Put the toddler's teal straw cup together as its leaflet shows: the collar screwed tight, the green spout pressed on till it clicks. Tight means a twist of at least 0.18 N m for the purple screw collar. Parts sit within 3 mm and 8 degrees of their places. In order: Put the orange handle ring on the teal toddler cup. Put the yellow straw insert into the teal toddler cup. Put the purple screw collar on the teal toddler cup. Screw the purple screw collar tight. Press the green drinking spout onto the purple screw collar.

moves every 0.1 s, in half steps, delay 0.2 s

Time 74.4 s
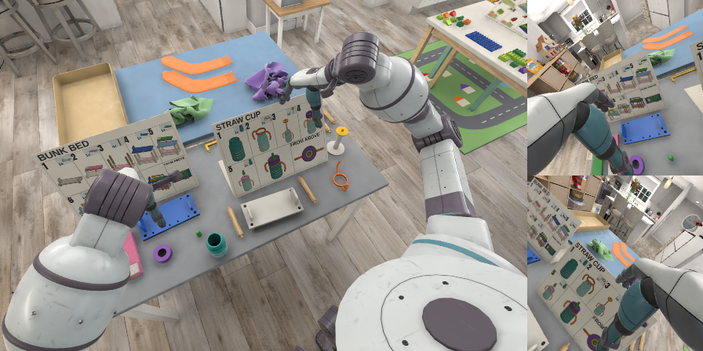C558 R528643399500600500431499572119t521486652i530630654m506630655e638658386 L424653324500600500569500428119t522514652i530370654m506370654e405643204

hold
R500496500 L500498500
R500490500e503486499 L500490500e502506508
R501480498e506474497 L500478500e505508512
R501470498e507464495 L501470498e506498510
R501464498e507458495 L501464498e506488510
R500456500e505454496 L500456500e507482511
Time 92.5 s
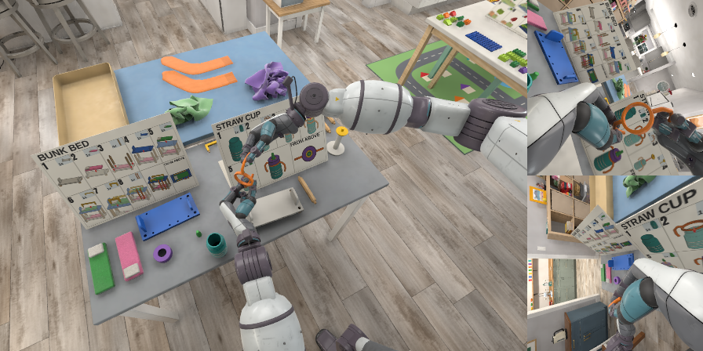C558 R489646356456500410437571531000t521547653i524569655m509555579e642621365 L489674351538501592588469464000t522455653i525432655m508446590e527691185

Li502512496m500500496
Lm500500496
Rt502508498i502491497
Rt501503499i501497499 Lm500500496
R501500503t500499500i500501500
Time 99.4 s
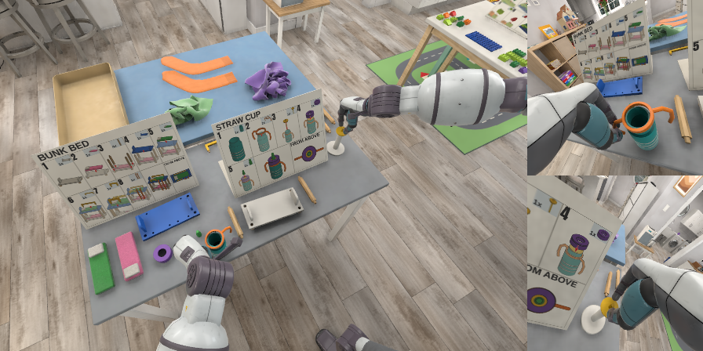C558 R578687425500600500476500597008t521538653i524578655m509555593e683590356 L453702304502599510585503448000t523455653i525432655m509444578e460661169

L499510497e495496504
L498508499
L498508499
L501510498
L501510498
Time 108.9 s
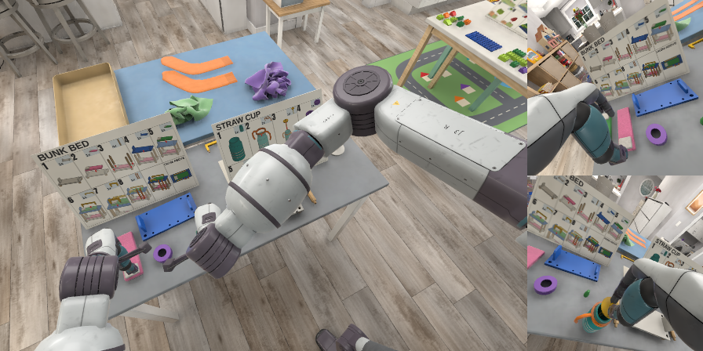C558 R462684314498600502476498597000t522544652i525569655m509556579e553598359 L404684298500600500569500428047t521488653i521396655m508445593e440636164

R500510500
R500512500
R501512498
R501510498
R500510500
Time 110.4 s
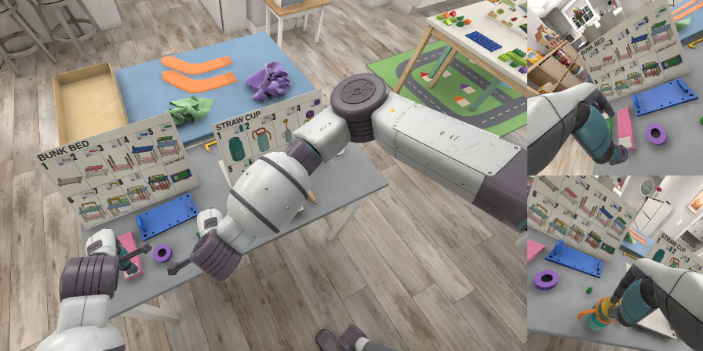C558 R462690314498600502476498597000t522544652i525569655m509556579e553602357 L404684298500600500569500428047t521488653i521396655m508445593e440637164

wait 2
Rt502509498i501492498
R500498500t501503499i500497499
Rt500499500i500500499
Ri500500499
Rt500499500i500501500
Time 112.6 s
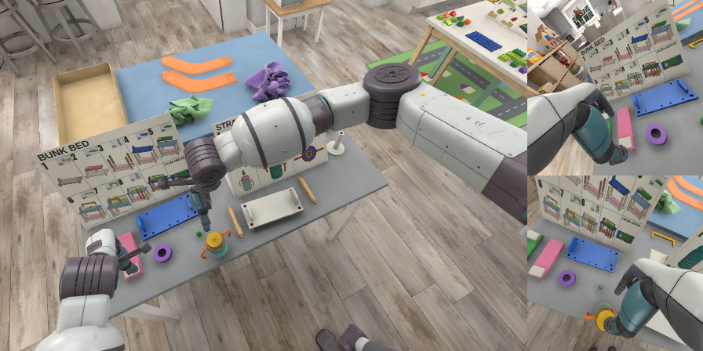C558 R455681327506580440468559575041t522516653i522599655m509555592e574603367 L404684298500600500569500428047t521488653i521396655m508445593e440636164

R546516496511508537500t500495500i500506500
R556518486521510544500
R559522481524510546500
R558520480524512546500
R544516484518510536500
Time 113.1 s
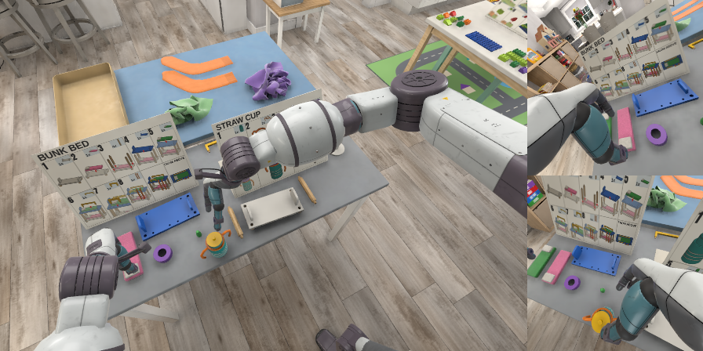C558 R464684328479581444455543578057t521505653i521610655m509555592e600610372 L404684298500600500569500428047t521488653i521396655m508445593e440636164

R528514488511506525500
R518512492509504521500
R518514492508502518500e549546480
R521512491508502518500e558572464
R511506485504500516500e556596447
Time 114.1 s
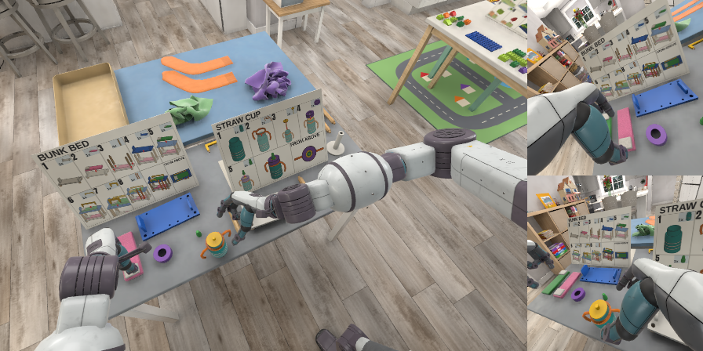C558 R473687322446574459449510585057t521505653i521611655m509555592e628648350 L404684298500600500569500428047t521488653i521396655m508445593e440636164

R519516515500504504500e535568419
R508508502500502507500e520548438
R502506497500500507500e515540446
R504510498499500506500e513538445
R507508504499502506500e514534448
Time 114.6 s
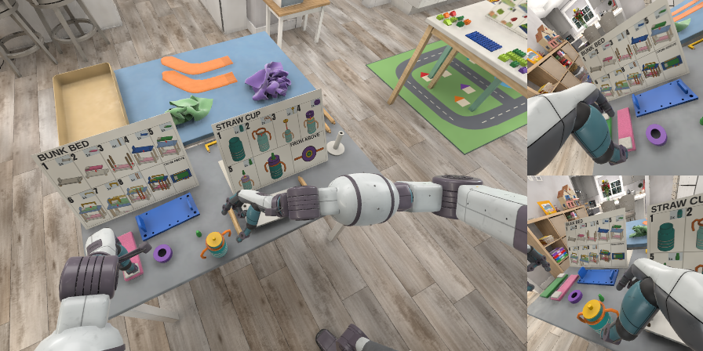C558 R476690325442571460450508586057t521505653i521611655m509555592e636665331 L404684298500600500569500428047t521488653i521396655m508445593e440636164

R507506504501502505500e514524460
R506508501501502505500e513516473
R504506500500500507500e513510482
R504508500499500506500e514508483
R504504500499500506500e512506484
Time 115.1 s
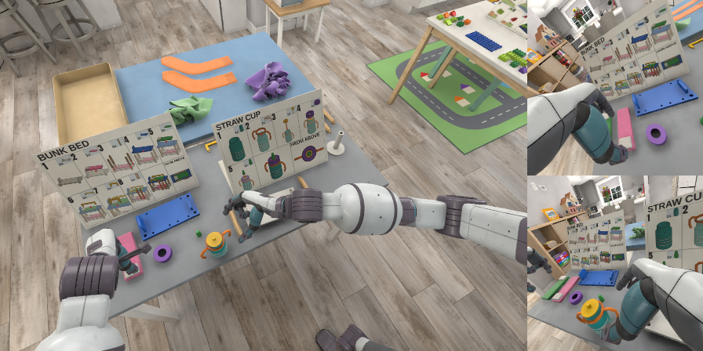C558 R478692325438568460450505586057t521505653i521611655m509555592e640671322 L404684298500600500569500428047t521488653i521396655m508445593e440637164

R508512502497498512500e522510474
R515528506490492525500e537514459
R516532509488492528500e539510465
R512522511491494523500e527502481
R508512507495498513500
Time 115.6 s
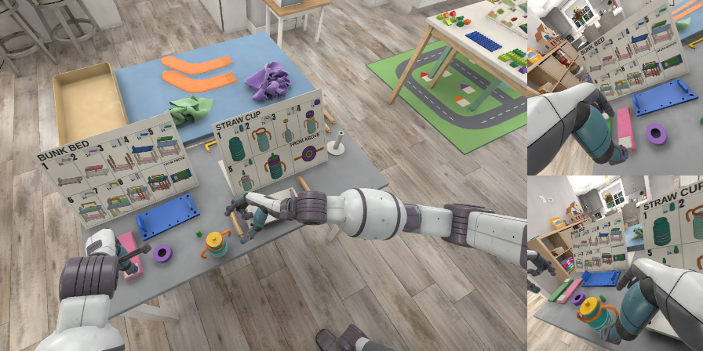C558 R480696326432557455446502584057t521505653i521611655m509555592e647673315 L404684298500600500569500428047t521488653i521396655m508445593e440637164

R503506502497500505500
hold
hold
hold
hold
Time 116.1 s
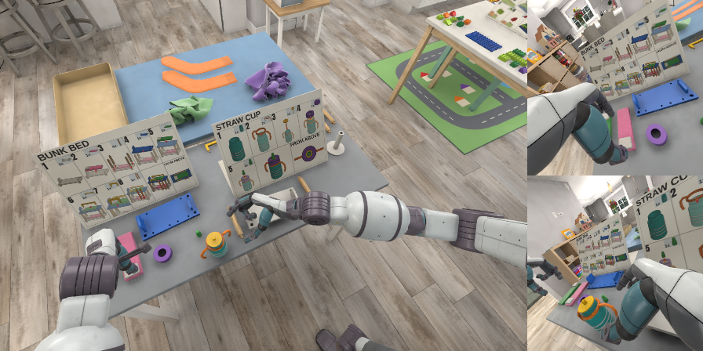C558 R481698327428550452444500583057t521505653i521611655m509555592e649673314 L404684298500600500569500428047t521488653i521396655m508445593e440636164

Rt500499500i500501500m500500501
Rt500495501i502506501m499501513
Rt500489501i505509501m498513539
Rt500486500i507515499m497547556
Rt500487498i506510499m498571545
Ri504509498m499561521
hold
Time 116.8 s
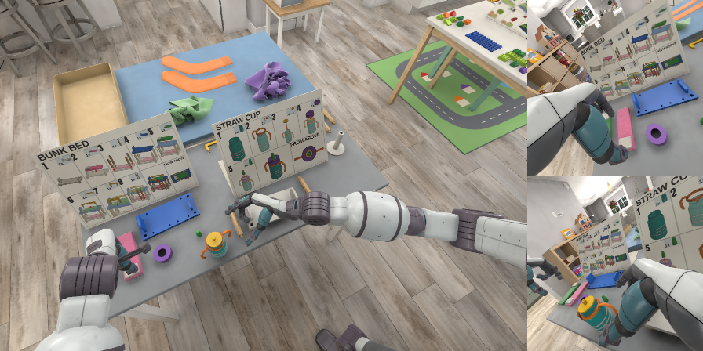C558 R481698327428550452444500583091t521492653i527624655m506582645e649673314 L404684298500600500569500428047t521488653i521396655m508445593e440636164

Rm500511499
Rm500503500
hold
hold
hold
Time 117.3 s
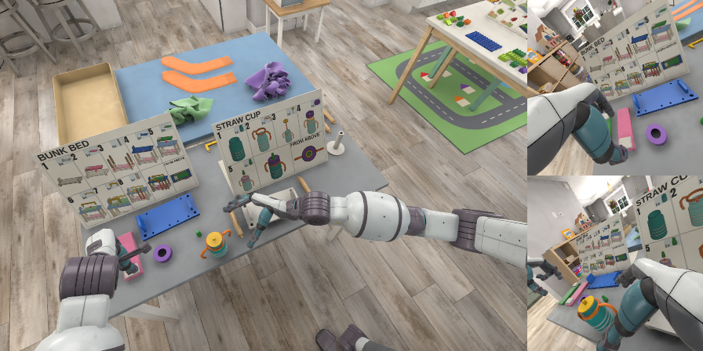C558 R481698327428550452444500583119t521487652i530628654m506630655e649673314 L404684298500600500569500428047t521488653i521396655m508445593e440636164

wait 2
R497502498t500506502i500498501m500499500 L506504506
R495504497t500509502i500495501m500495500 L515510513
R490508494t500512501i500492501m500492500 L528520528
R485510494t500511500i500491500m500490500 L536526537
R483510493t500509499i500490499m500489500e483512486 L541532542
R483510493t500502500i500491500m500489500e481516477 L540530539
R483512490t500503500i500497500m500495500e481518473 L533520531
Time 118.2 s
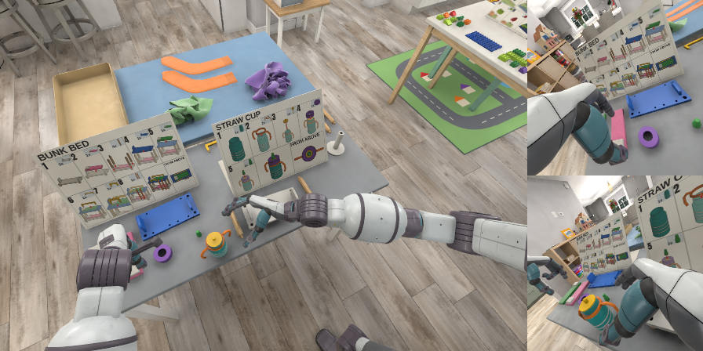C558 R478699325428550452444500583098t522501654i530618655m506621655e646675312 L411689304500600500569500428047t521488653i521396655m508445593e442642171

R484512488i500498500m500496500e481518473 L521514519
R480512486t500505500m500501500e479518476
R477518484t499500500i500501500m500499500e477516480 L502502501
R470522480t500501500i500499500m500499500e469516478
R465522477t500506500i500496500m500497500e463518472
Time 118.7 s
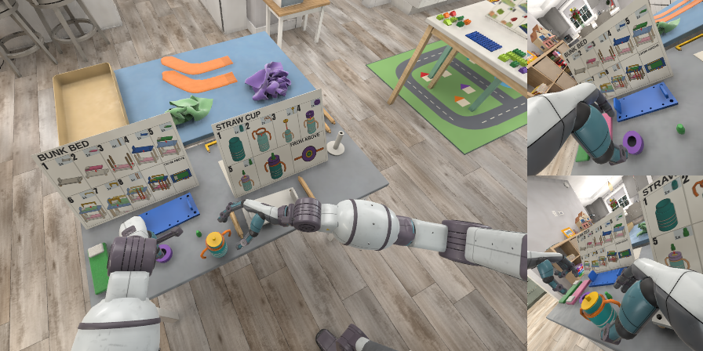C558 R473703323428550452444500583086t522506653i530611655m506613655e640679306 L417693310500600500569500428047t521488653i521396655m508445593e444645175

R462526474t500499500i500501500m500500499e459524458
R464526475500500500500t500498500i500501500m500499500e458526448
R472520481t500497500e467520460
R482512487
hold
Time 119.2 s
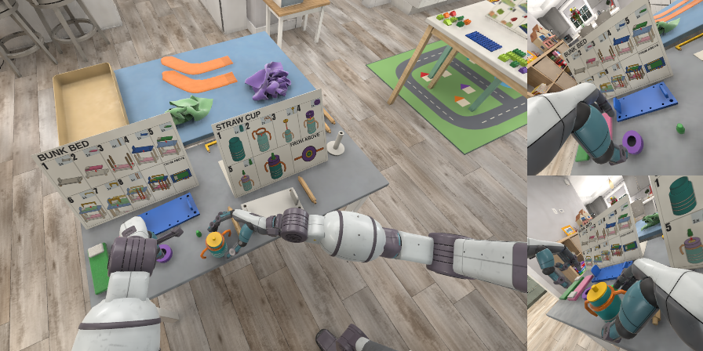C558 R464709316428550451444500583085t521506654i530611655m506611654e630685297 L417693310500600500569500428047t521488653i521396655m508445593e444645175

R498500499
hold
Ri500499500m500498500
Rt500504500i500496500m500495500 L500500500
Rt500507500i500492500m500492500
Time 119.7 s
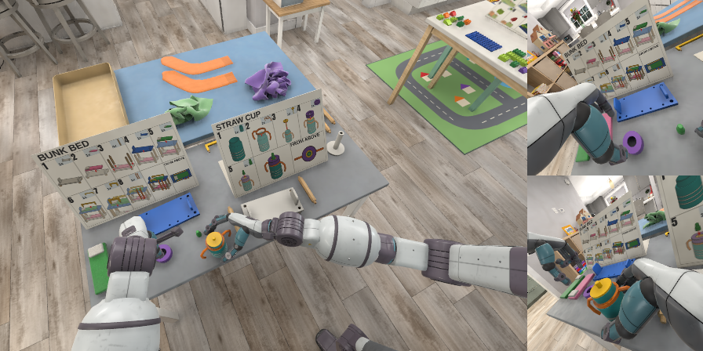C558 R462710315428550452444500583085t521506654i530611655m506611655e629685296 L417693310500600500569500428047t521488653i521396655m508445593e444645175

Rt500510500i500490500m500490500
Rt500510500i500489500m500489500
Rt500510500i500489500m500489500
Rt500509500i500489500m500489500
Rt500503500i500495500m500499500
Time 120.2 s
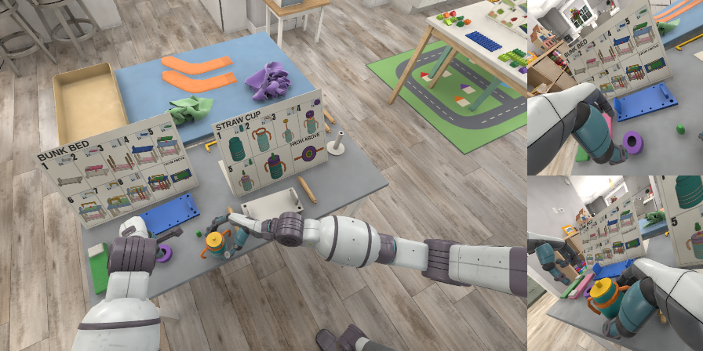C558 R462710315428550452444500583061t521516654i529598655m506597655e629685295 L417693310500600500569500428047t521488653i521396655m508445593e444645175

Rt500503499m500498499
Rt501514498i500493498m500496498
Rt501524496i500486497m500492498
Rt502526496i500485497m500491498
Rt502527495i500483497m500489498
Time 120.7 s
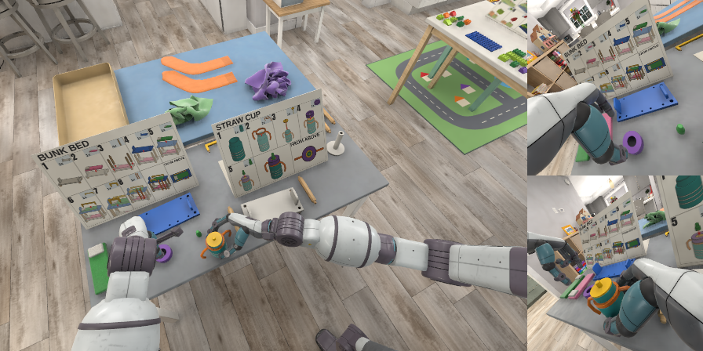C558 R462710315428550452444500583053t522519653i530592654m506594654e629685295 L417693310500600500569500428047t521488653i521396655m508445593e444645175

hold
hold
Rt501527495
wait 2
Lt500503501i501496501m500500505
Lt500511501i503487501m499497524
Lt500519500i506482500m498471550
Lt501519498i507484499m498442552
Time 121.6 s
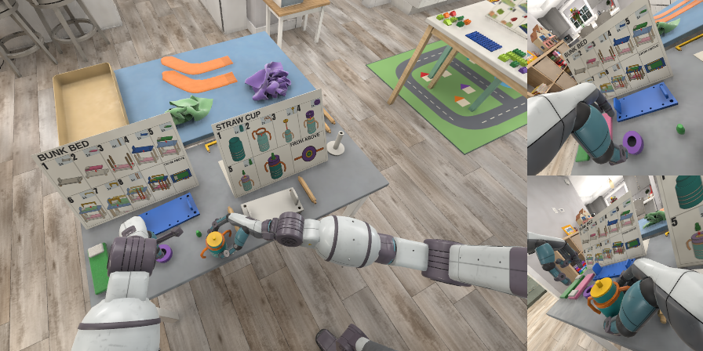C558 R462710315428550452444500583052t522519653i530591655m505593655e629685295 L417693310500600500569500428050t521490654i522393655m508446596e444645175

Lt500515498i505490499m499431534
Li503493498
Li501496499m500477501
hold
hold
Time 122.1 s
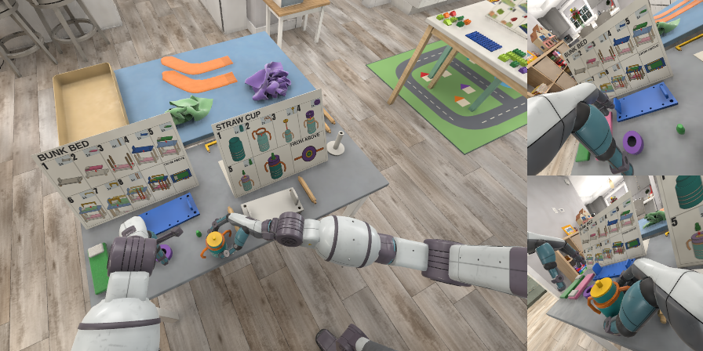C558 R462710315428550452444500583052t522519653i530591655m505593655e629685295 L417693310500600500569500428119t521513652i529373655m506374655e444645175

L500506500t500493502i500502501m500503500
L500514500t500490502i500507501m500506500
L502526501t500487501i500509501m500509500
L502532501t500488500i500510500m500510500
L502538501499500502500t500490499i500510499m500511500
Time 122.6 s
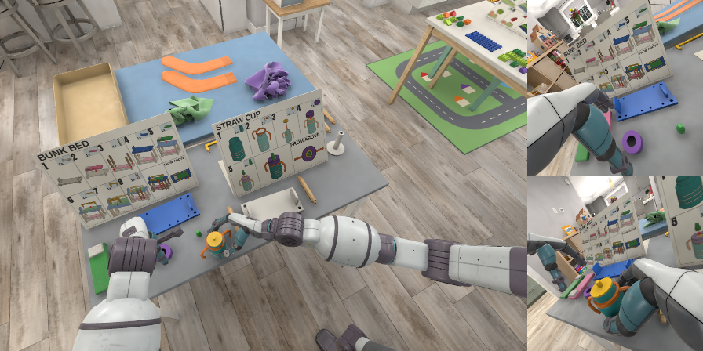C558 R462710315428550452444500583052t522519653i530591655m505593655e629685295 L417695310500600500569500428110t521506654i530377655m506375654e445646175

L501540498t500491500i500510500m500511500
L503542499i500510500m500511500
L500540500500500500500t500494500i500505500m500505500
L500540500i500504500m500505500e506506501
L503542499t500498500i500501500m500501500
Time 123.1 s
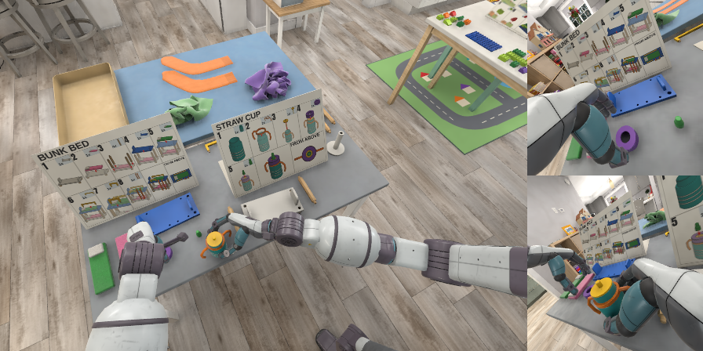C558 R462710315428550452444500583052t522519653i530591655m505593655e629685295 L417705310500600500569500428079t521492653i529393655m506392654e448650176

L501542498t500492500i500505500m500504500
R500500500 L503540499t500499500i500501500m500502500
L500530500t500496500i500503500m500502500
L500520500t500504500i500499500
Lt500503500
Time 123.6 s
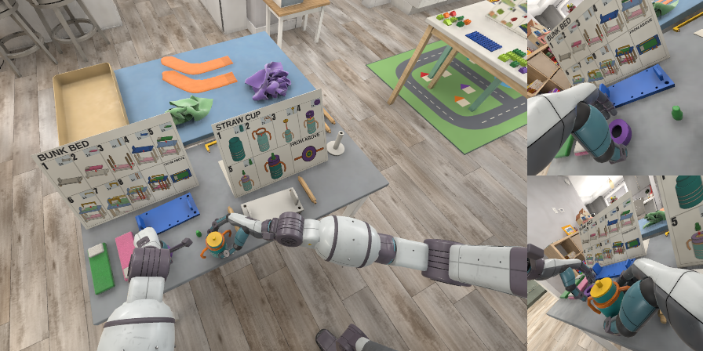C558 R462710315428550452444500583052t522519653i530591655m505593655e629685295 L418716310500600499569500428069t521485653i529397655m506396654e450652176

hold
Lt500498500i500502500m500502500
Lt500494500i500506500m500505500
Lt500491500i500509500m500508500
Lt500489500i500510500m500510500
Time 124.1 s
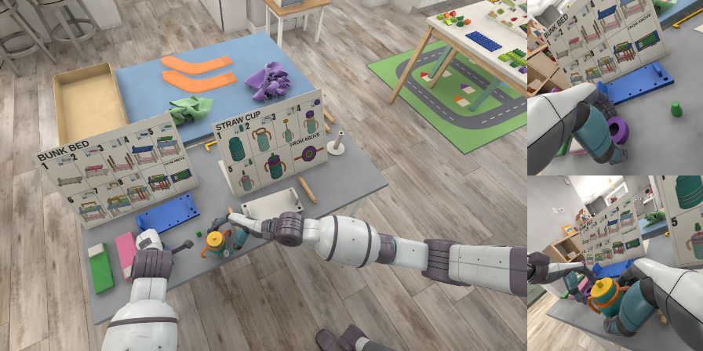C558 R462710315428550452444500583052t522519653i530591655m505593655e629685296 L417718310500600500569500428067t521486653i529399655m506398655e451653176

Lt500489500i500511500m500511500
Lt500497500i500501500m500505500
Li500503499m500501499
L500502500t501487497i500509498m500503498
Lt502477495i500515497m500506498
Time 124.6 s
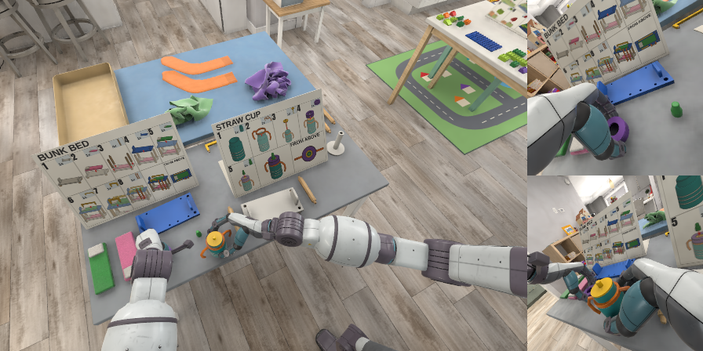C558 R462710315428550452444500583052t522519653i530591655m505593655e629685296 L417718310500600500569500428052t521479654i529406655m506407655e451653176

Lt502474495i500516497m500507498
Lt502474495i500518497m500509498
hold
hold
Li499518496
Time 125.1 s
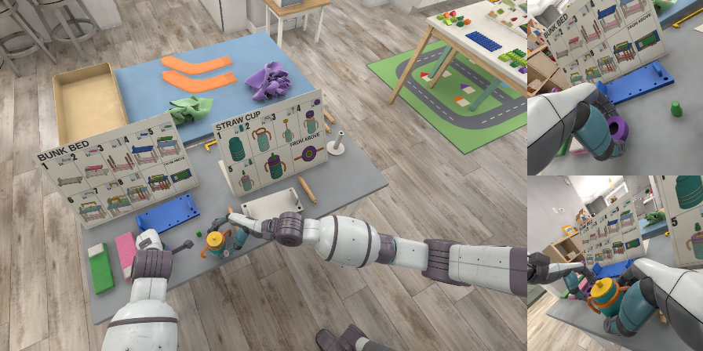C558 R462710315428550452444500583052t522519653i530591655m505593655e629685296 L417718310500600500569500428049t521477653i530408655m506408654e451653176

hold
L500498500
L500488500
L500474500
L500452500
L505432503498498499500
L516418505498496496500e481478505
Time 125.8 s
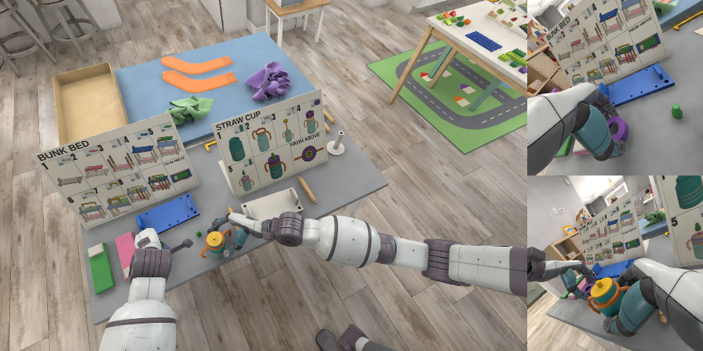C558 R462710315428550452444500583052t522519653i530591655m505593655e629685296 L418712310500600500569500428049t521477653i530408655m506408654e449651176

L534416506496492495500e482480511
L554420506495486493500
L573430510493482492500
L588440512492482491500
L596446514490480490500
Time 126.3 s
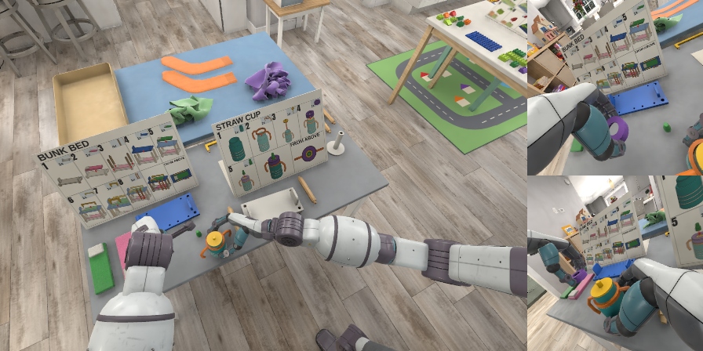C558 R462710315428550452444500583052t522519653i530591655m505593655e629685296 L429691311505600497576495435049t521477653i530408655m506408654e447649180

L598454515491478488500
L599460513491480488500e518518566
L592472512492482491500e520516562
L582482510491484492500
L559492509492488493500
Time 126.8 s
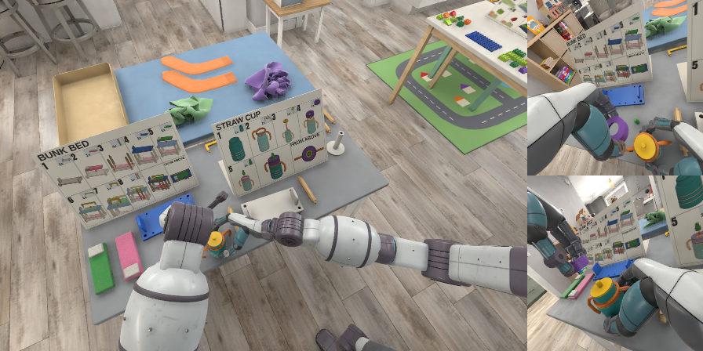C558 R462710315428550452444500583052t522519653i530591655m505593655e629685295 L454679314515599493586484451049t521477653i530408655m506408654e451654194

L538498506496494495500
L517502503
Rt500527495m501489498 L504502500
L500500500
hold
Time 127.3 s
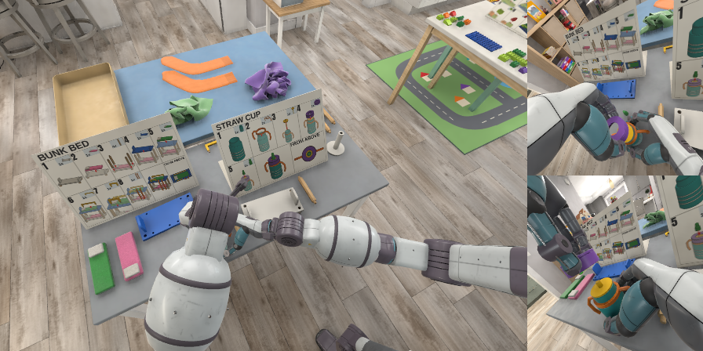C558 R462710315428550452444500583052t521519653i530591655m505593655e629685296 L463679315518598491588479456049t521477653i530408655m506408654e455656200

hold
L499506502500498500500
L499512502
L496524502
L495532504
L496536502
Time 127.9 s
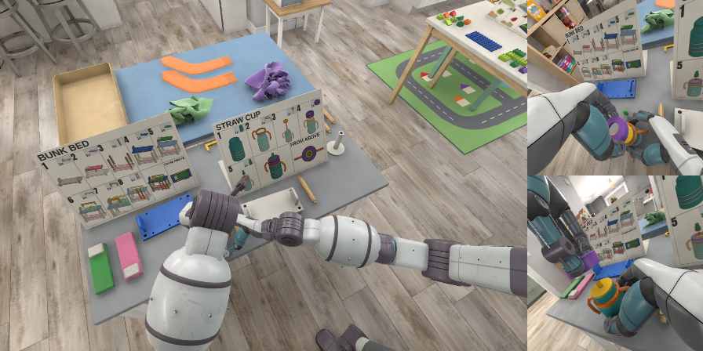C558 R462710315428550452444500583052t521519653i530591655m506593655e629685296 L463680315519598491588479457049t521477653i530408655m506408654e456657200

L496532502
L497524501
L500514500
L500506500
L500502500
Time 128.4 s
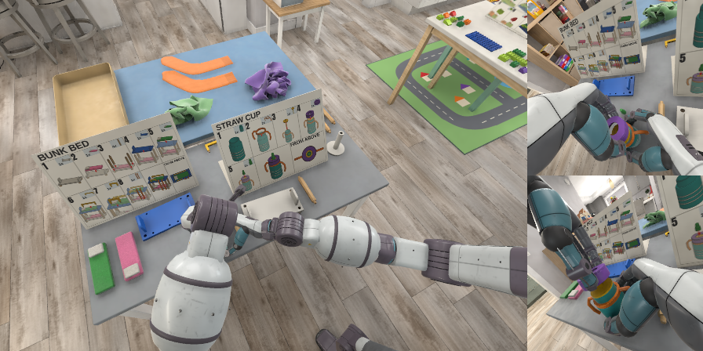C558 R462710315428550452444500583052t521519653i530591655m506593655e629685295 L462688316519598491588479457049t521477653i530408655m506408654e457659199

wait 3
L500502500
L501506498
L501510498
L500512500
L501510498
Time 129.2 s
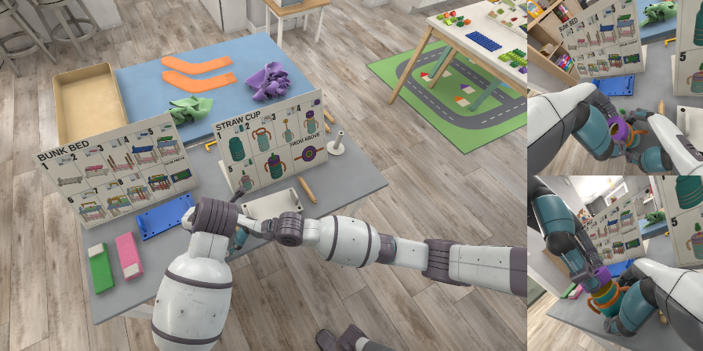C558 R462710315428550452444500583052t521519653i530591655m506593655e629685296 L462689316519598491588479457049t521477653i530408655m506408654e458659198

L505506499
L506502497
Rt502527495i499484497m501489497 L509500496
L507500495501500505500e497498494
L506502497505500512500e497500489
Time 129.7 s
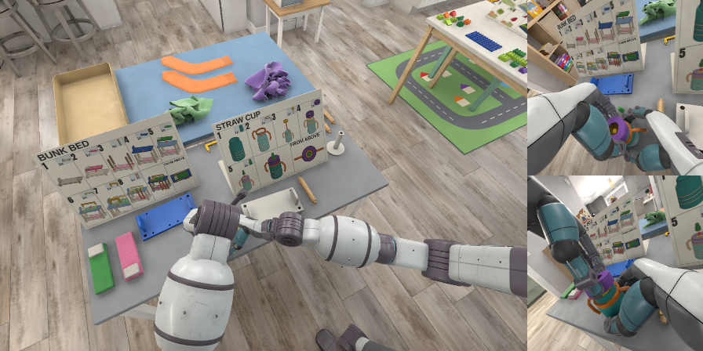C558 R462710315428550452444500583052t521519653i530591655m506593655e629685296 L463691315519598491588479457049t521477653i530408655m506408654e458660197

L506504497507500516500
L506506497509500517500
L506508497509500517500
L506510497507500516500
L503508499506500510500
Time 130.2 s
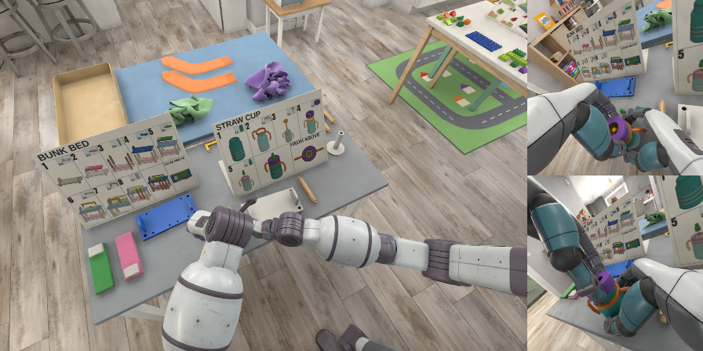C558 R462710315428550452444500583052t521519653i530591655m507592655e629685296 L464692315507600497590493456049t521477653i530408655m506408654e459661194

L499510502
L497510501
L500510500
L500512500
R500500500 L500500500500500500500
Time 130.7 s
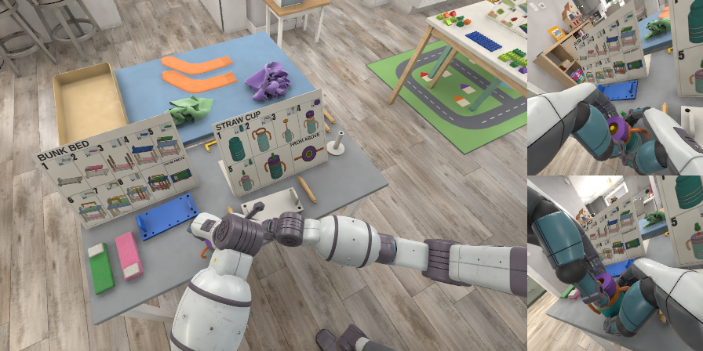C558 R462710315428550452444500583052t521519653i529591655m507592655e629685296 L464694315500600500590500456049t520477653i530408654m506408654e459662192

hold
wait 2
Lt504474494
hold
L502502501500508500500
L502504501498548499500
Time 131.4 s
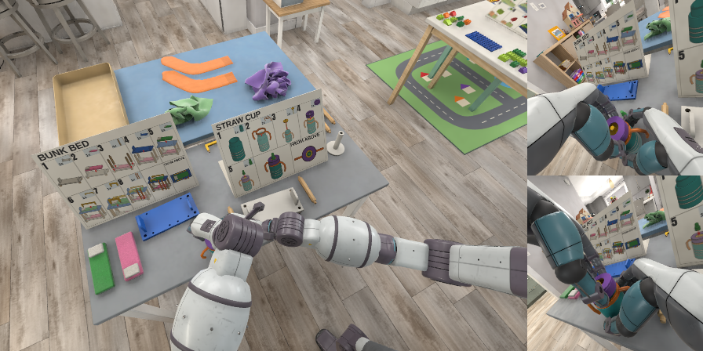C558 R463710315428550452444500583052t521519653i529591655m507592655e629685295 L464693315500600500590500456049t521477653i530408654m506408654e459662192

L500506500498590499500e435438428
L499506497501606498500
L499504495502606497500
L499504497501596494500
L500502500501586494500
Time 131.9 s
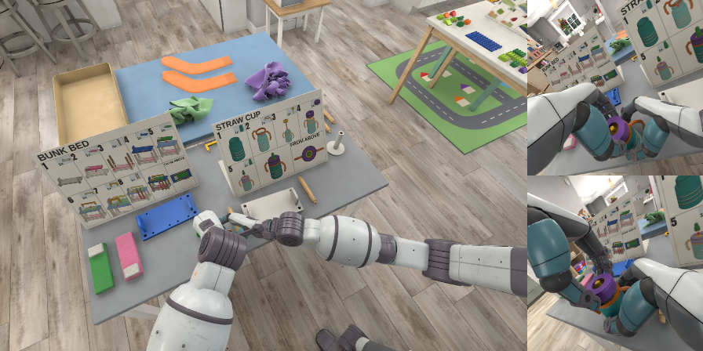C558 R463710315428550452444500583052t522519653i529591655m506592655e629685296 L464694315499600499546499411049t521478653i529408654m505408654e445647179

L498502499500580496500
L498502499502578497500
L496500500500576496500
L497500501500574496500
L499500502500576496500
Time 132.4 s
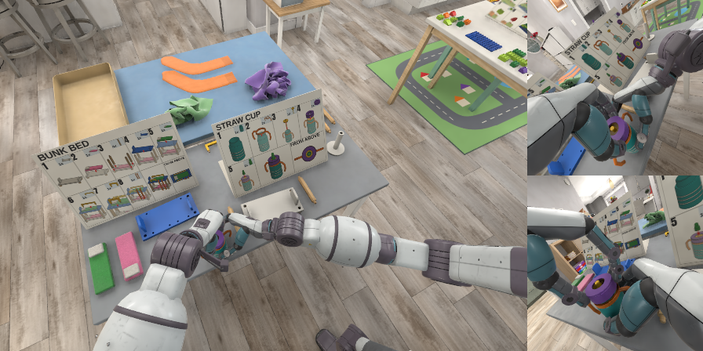C558 R463710315428550452444500583052t522519653i529591655m506592655e629685295 L465694314499600499470499405049t522478653i530408654m506408654e435632179

L499500502499580497500
L499500502498584499500t501474495m501507499
L499500502497594498500
L499500502497604498500e506486610
L501502503498610499500
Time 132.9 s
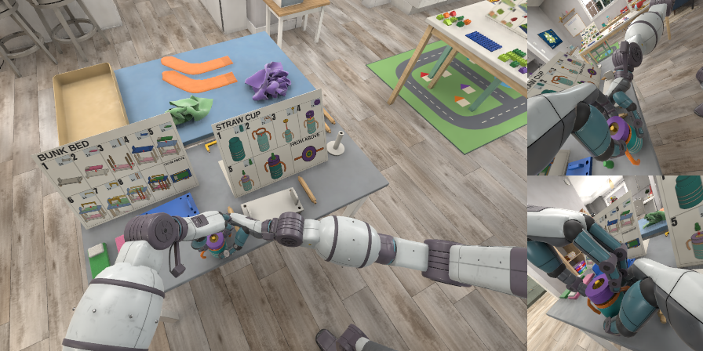C558 R462710315428550452444500583052t522519653i529591655m506592655e629685295 L464694314499600500413499450049t522478653i530408654m506408654e434629196

L500502504498614499500
L501502503496616500500e518472621
L501502503496616502500
L500502504496616502500
L500502504496616502500e519464583
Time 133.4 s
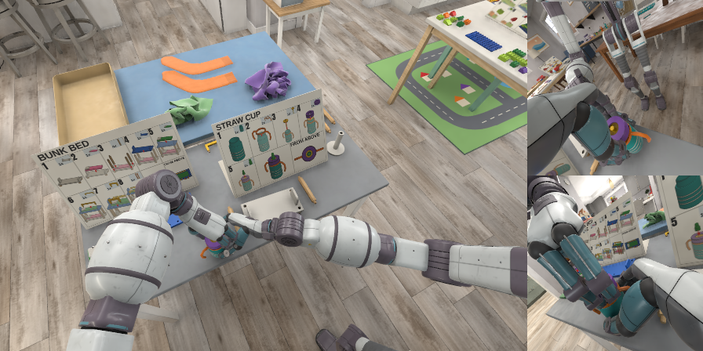C558 R462710315428550452444500583052t522519653i529591655m507592655e629685295 L464694314500600501413500549049t522478653i530408654m506408655e437623224

L502502504498616503500
L502502504498610503500
L501500503498572503500
L501500503499528502500
hold
